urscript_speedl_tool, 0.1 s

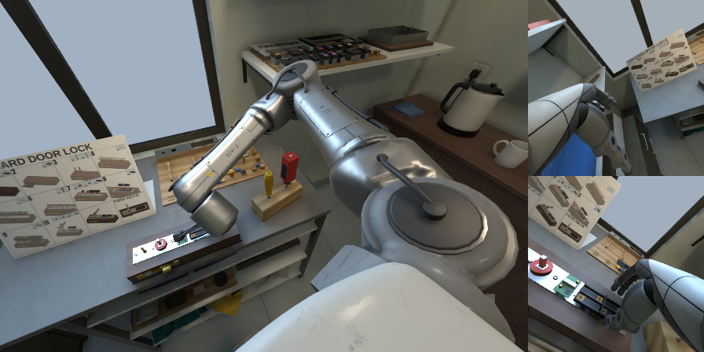R -170 563 351, -6 100 7, -41 -9 91, 48, tips 13 19 134, 26 83 136, 7 83 135, -11 43 71. L -619 196 -129, 0 100 0, 63 0 -78, 104, tips 9 10 133, 25 -112 135, 7 -113 135, -11 -113 131. Base. Head -39 46. Camera 662, 0 72 70, 100 0 0

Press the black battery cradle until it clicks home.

speedl(in_tool([0.074, 0.132, 0.003, 0.00, 0.00, 0.00]), a=5) # right
rq_move(137) # right
set_thumb([0.000, 0.000, 0.000]) # right
set_index([0.000, 0.000, 0.000]) # right
set_middle([0.000, 0.000, 0.000]) # right
set_ring([0.000, 0.000, 0.000]) # right
speedl(in_tool([0.000, 0.000, 0.000, 0.00, 0.00, 0.00]), a=5) # left
rq_move(0) # left
set_thumb([0.000, 0.000, 0.000]) # left
set_index([0.000, 0.000, 0.000]) # left
set_middle([0.000, 0.000, 0.000]) # left
set_ring([0.000, 0.000, 0.000]) # left
set_base([0.000, 0.000, 0.00])
set_head([0.00, 0.00])
